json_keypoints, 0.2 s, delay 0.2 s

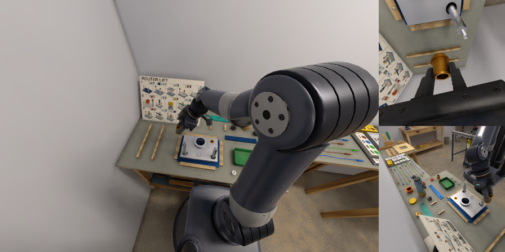R 381 272 203, -9 52 -85, -98 -17 -1, 30. Base. Head 9 52. Camera 15 165 707, 61 9 -79, 15 -99 0
{"arm": {"points": [391.7, 209.9, 305.0, 406.2, 276.8, 203.3, 356.5, 268.1, 203.0]}, "base": [0.0, 0.0, 0.000], "head": [0.150, 0.907]}

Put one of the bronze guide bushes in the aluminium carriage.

{"arm": {"points": [342.5, 174.9, 311.6, 340.1, 239.0, 209.7, 320.3, 235.2, 209.7]}, "base": [-0.2, -0.1, 0.000], "head": [0.148, 0.906]}
